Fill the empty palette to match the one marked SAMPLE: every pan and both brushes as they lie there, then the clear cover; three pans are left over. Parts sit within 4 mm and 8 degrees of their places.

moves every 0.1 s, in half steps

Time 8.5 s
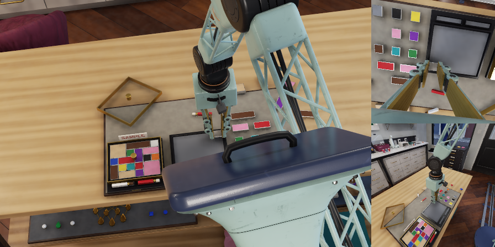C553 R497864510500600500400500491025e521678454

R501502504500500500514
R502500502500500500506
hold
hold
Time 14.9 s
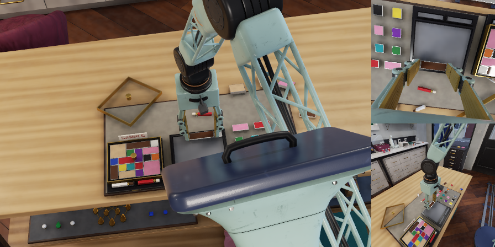C553 R484863509500600500400500491083e513679452

hold
hold
hold
R502490500
R508478503
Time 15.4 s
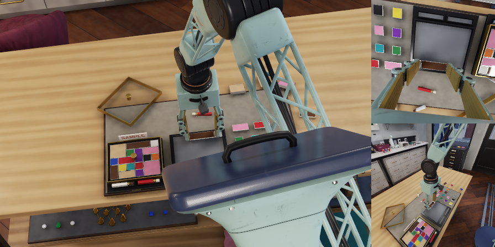C553 R484862509500600500400500491083e513679452

R527470507
R549470512500500500474
R570476518
R582486522
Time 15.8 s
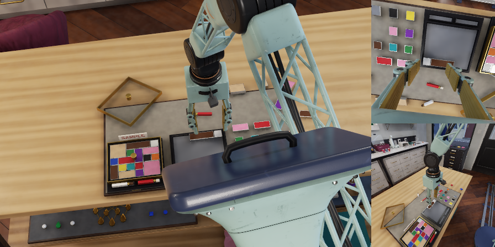C553 R491857511500600500400500491078e520674451

R587498523
R586508520
R574516517
R559526514
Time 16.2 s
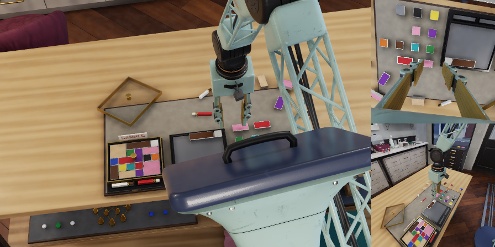C553 R510858516499600500400499491057e531674455

R535526510
R515522505
R504512501
hold
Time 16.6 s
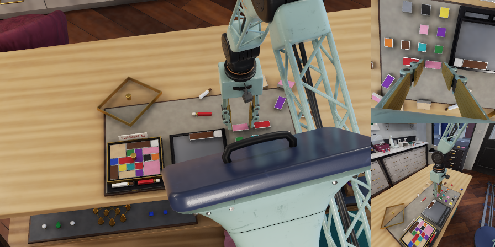C553 R515862517500600499400500491057e533677458

hold
hold
R500508500
R498516500
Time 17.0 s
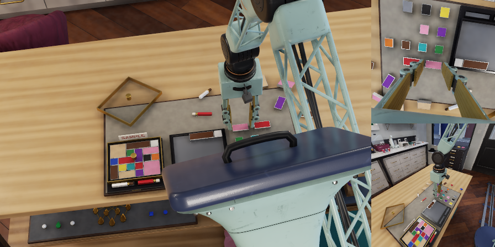C553 R515862517500600500400500491057e533677458

R498518502
R498514502
R500508500
hold
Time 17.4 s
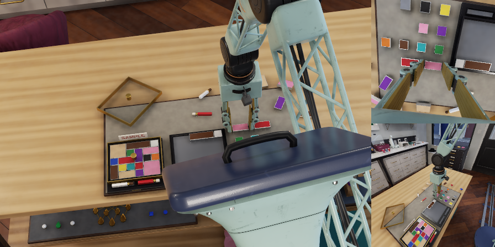C553 R515865517500600500400500491057e532679460

hold
R500502500500500500492
R500502500
hold
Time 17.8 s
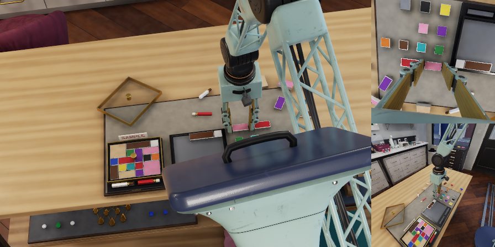C553 R515866517500600500400500491056e532680460

hold
R500500500500500500496
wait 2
R500488500
R496474497
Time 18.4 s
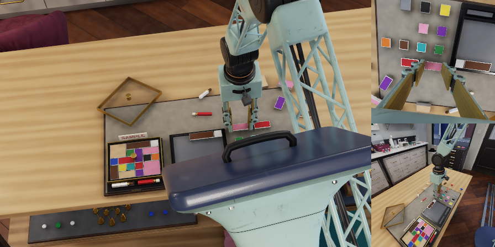C553 R515864517500600500400500491051e532679459

R478462484
R456460470
R434466457
R425478451
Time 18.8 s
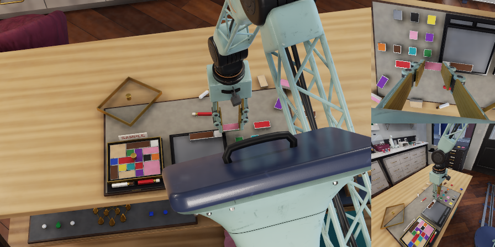C553 R507857512500600501400500491051e528673452

R427494453
R438506459
R460516473
R480520486
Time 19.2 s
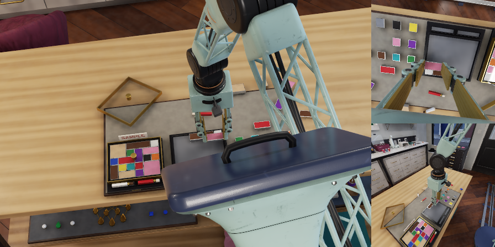C553 R494858503501600500400501491051e519672448

hold
hold
hold
R500500500
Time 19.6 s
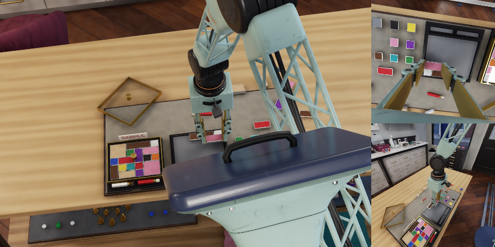C553 R494859503500600500400500491051e519673449

hold
R498508498
R496514497
R498516500
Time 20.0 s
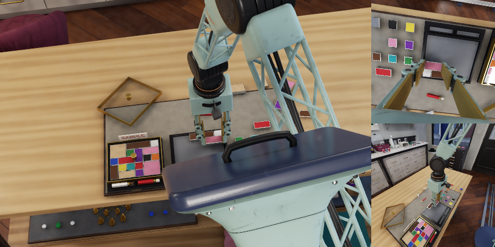C553 R493861503500600500400500491051e518674449

R500512500
R503506505
R505504507
R505502507
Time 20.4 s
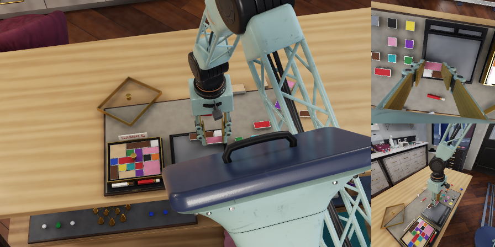C553 R494862504500600500400500491051e518675451

R503502505502500500515
R502500502502500500506
R500500500
hold
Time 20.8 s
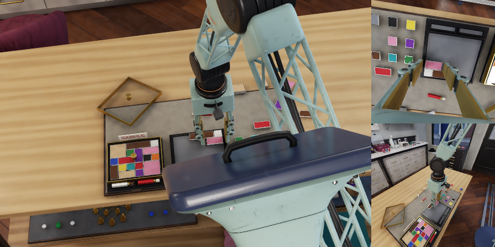C553 R494863504500600500400500491057e519675451

hold
hold
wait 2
R506488501
R516476501
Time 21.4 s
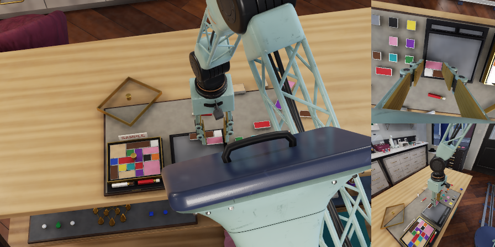C553 R495861504500600500400500491057e519675450

R546470504
R574472506500500500479
R600480509
R612486507498500500500
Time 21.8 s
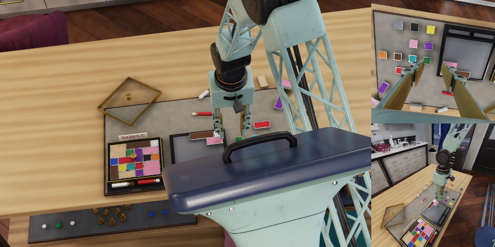C553 R511856505499600501400499491047e529669449

R618494508
R620498508
R619506506
R616512507
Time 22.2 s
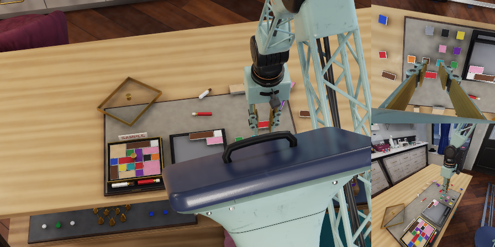C553 R532856507498600500400498491036e545667452

R604518507
R586524506
R554526503
R528524501
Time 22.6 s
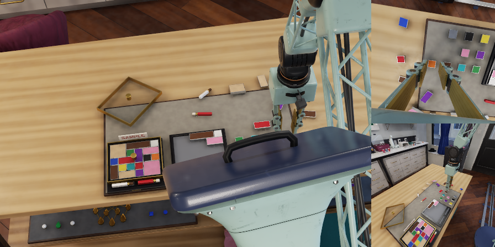C553 R551861508498600500400498491036e557670456

R508514499501498496500
hold
R500500500
hold
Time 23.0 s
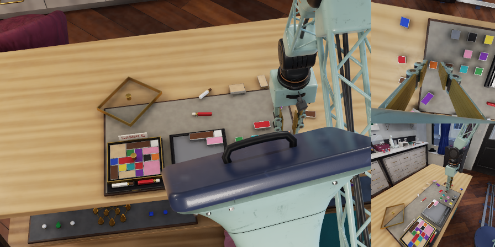C553 R551862508500600500400500490036e557671457

hold
R498508500
R498516500
R498520500
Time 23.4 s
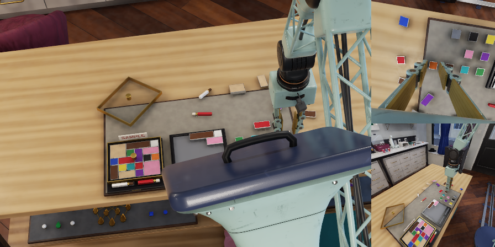C553 R551863508500600500400500490036e557672458

R500514500
R500508500
hold
hold
R500500500500500500486
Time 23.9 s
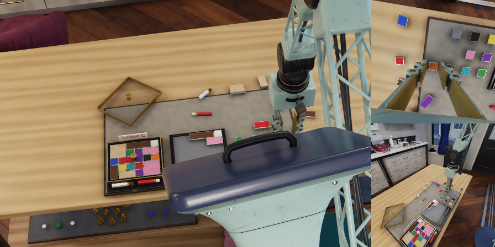C553 R551866508500600500400500490036e556673460

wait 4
R500500500500500500496
hold
hold
R496488499
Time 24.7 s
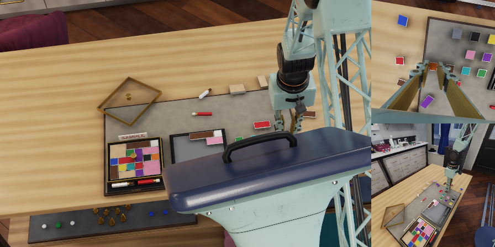C553 R551866508500600500400500490025e556674460

R486476498
R461466491
R431468486
R408472482
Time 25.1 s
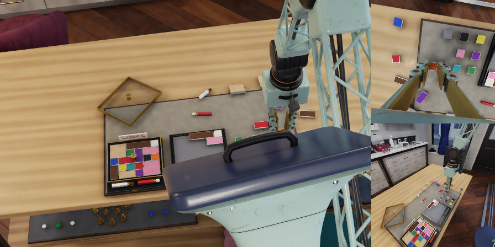C553 R546861507500600500400500490025e552669455

R394476478
R390484478
R388490477
R388496477
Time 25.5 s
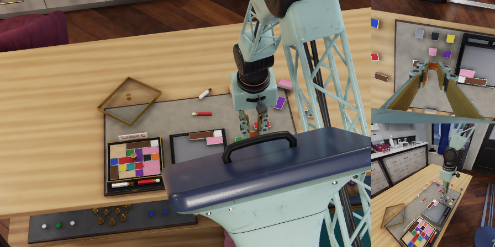C553 R521856502502600500400502490025e536667449

R390500478499502504500
R402508479
R420514482
R447518489
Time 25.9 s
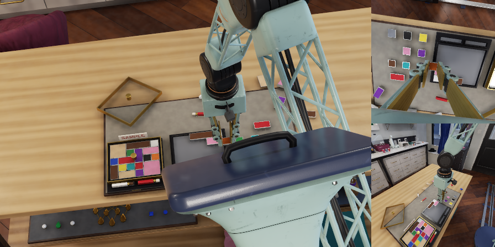C553 R503857498502600500400502491025e522669446

R471518493
hold
R498504500
hold
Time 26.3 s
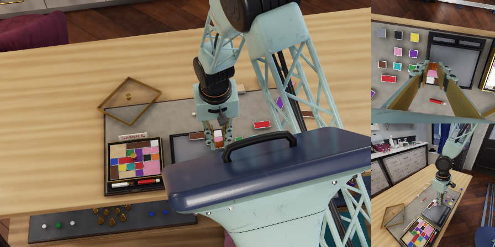C553 R497859497500600500400500491025e520670447

hold
R500508500
R498514500
R498516500
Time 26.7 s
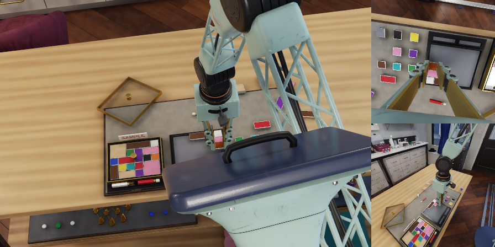C553 R497861497500600500400500491025e520671448

R500512500
R503508505
R505506507
R505502507
